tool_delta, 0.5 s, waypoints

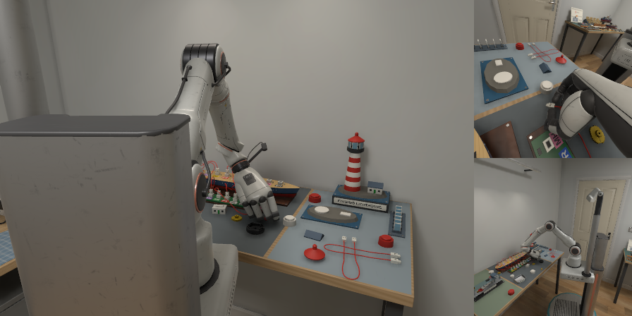R 114 532 1041, 37 92 10, 24 1 -97, 6, tips 24 47 154, 25 86 156, 9 62 105, -14 57 94, -30 56 85. Base. Camera 534, -1 29 96, 100 2 0

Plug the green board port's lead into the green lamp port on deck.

R502500499502500508499t500500500i500500500m500500500r500500500l500500500 B500500500
